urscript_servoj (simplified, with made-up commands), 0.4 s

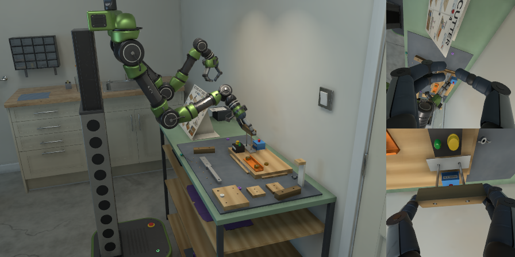R joints -9 20 90 -44 -88 -78, 688 -209 156, 49 1 -87, -1 100 0, 115, tips 0 -67 146, 12 66 147, -12 65 147. L joints -10 33 115 -12 -108 -160, 605 134 358, 3 -12 -99, 97 26 0, 15, tips 0 16 130, 12 -15 131, -12 -16 130. Torso joints 705. Base. Camera -39 -1781 778, 24 91 -34, 96 -27 -3
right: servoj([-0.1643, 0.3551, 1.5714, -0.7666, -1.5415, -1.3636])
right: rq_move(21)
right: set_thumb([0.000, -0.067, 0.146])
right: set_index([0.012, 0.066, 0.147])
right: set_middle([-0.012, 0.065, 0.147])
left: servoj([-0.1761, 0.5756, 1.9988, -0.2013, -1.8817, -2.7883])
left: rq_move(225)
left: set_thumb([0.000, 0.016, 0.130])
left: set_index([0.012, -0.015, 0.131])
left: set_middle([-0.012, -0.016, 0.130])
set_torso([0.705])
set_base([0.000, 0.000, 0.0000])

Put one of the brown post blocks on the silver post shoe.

right: servoj([-0.1645, 0.3441, 1.5458, -0.7679, -1.5157, -1.3398])
right: rq_move(51)
right: set_thumb([0.000, -0.045, 0.150])
right: set_index([0.012, 0.041, 0.150])
right: set_middle([-0.012, 0.041, 0.150])
left: servoj([-0.1763, 0.5756, 1.9998, -0.2015, -1.8827, -2.7884])
left: rq_move(224)
left: set_index([0.012, -0.016, 0.130])
set_base([0.000, 0.000, -0.0002])
